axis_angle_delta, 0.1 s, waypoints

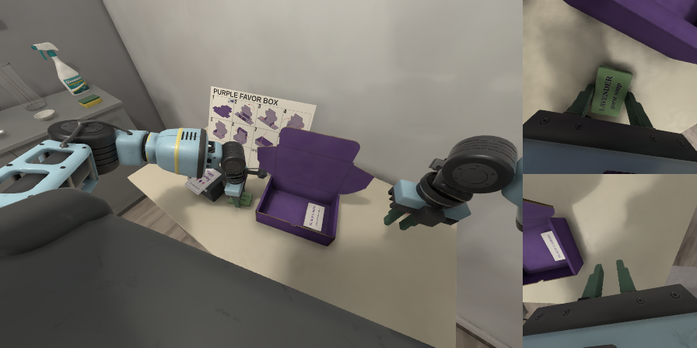R 453 -222 168, -1 1 -100, -1 -100 -1, 25. L 469 223 17, 0 0 -100, -99 -17 0, 56. Base. Head 20 50. Camera 165 26 573, 60 22 -77, 34 -94 0

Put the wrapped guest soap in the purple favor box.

right position: 0.0 0.0 0.0; rotation: 0.10 -0.99 -0.05 0.7
left position: 0.0 0.0 0.0; rotation: -0.22 -0.97 0.10 0.2; gripper: 4.8
base: 0.1 0.0 0.0
head: -0.5 -0.2
